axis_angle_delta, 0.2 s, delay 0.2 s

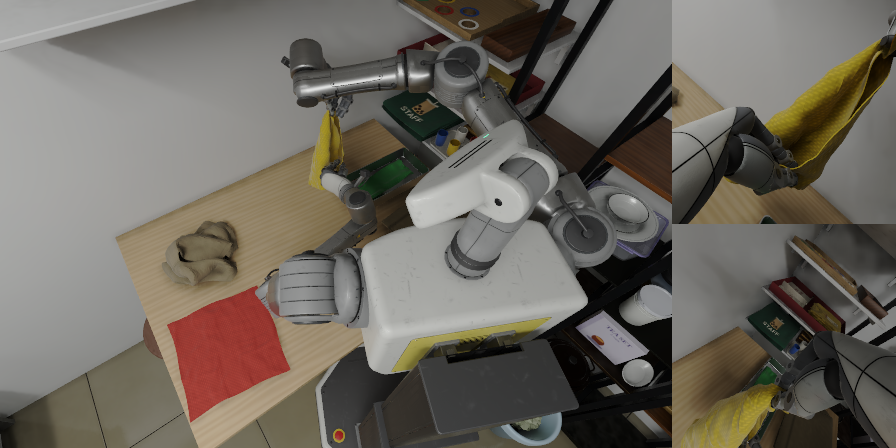R 684 103 417, 0 -1 -100, 56 -83 0, 0, tips 17 42 135, 25 54 136, 6 52 135, -11 51 131. L 652 93 218, 87 -35 -35, -37 -93 0, 0, tips 17 -41 136, 25 -54 136, 7 -54 137, -11 -51 131. Base. Camera -163 246 1087, 55 -10 -83, -16 -99 2

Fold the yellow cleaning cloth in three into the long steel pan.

right position: 0.5 -1.7 0.0; rotation: 0.05 0.01 1.00 7.3; thumb: 0.2 1.9 -0.7; index: -0.3 -1.1 -0.4; middle: 0.0 -0.5 -0.2; ring: 0.0 0.0 0.0
left position: -0.4 0.6 0.6; rotation: 0.19 0.50 -0.84 9.5; thumb: 0.3 -2.1 -0.8; index: -0.3 1.2 -0.5; middle: -0.1 0.7 -0.4; ring: 0.0 0.0 0.0
base: 0.0 0.0 0.0
